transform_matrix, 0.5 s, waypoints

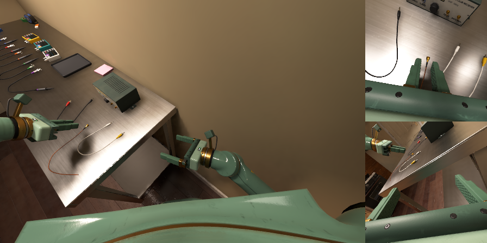R 344 12 873, 46 87 -19, 75 -50 -43, 110. L 454 391 914, 54 -35 -76, -55 -84 0, 20. Head -6 57. Camera 142 -7 1345, 55 -6 -84, -10 -100 0
right matrix: 0.470 0.753 0.461 0.344 -0.055 -0.496 0.866 0.012 0.881 -0.432 -0.192 0.873; gripper: 0.110
left matrix: 0.638 -0.550 0.539 0.454 -0.421 -0.835 -0.354 0.391 0.645 -0.001 -0.764 0.914; gripper: 0.020
head: -0.100 0.988

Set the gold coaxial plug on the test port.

left matrix: 0.621 -0.575 0.532 0.462 -0.442 -0.818 -0.367 0.377 0.647 -0.007 -0.763 0.874
